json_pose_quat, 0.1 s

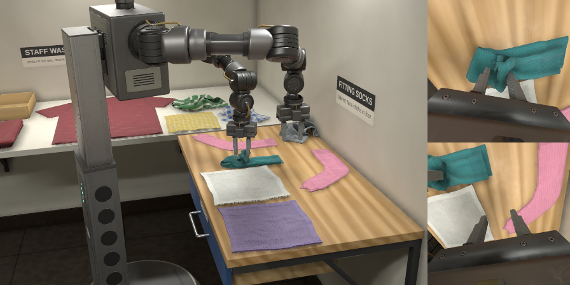R 559 -260 941, 0 0 -100, 98 -22 -1, 50. L 431 -103 850, 0 1 -100, 77 -64 0, 38. Base. Camera -364 -1725 1608, 36 86 -37, 92 -40 -3
{"right": {"position": [0.559, -0.260, 0.941], "rotation": [0.002, -0.780, -0.625, 0.001], "gripper": 0.050}, "left": {"position": [0.431, -0.103, 0.850], "rotation": [0.003, -0.905, -0.425, -0.001], "gripper": 0.038}, "base": [0.000, 0.000, 0.000]}

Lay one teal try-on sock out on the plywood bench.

{"left": {"position": [0.431, -0.103, 0.853]}}
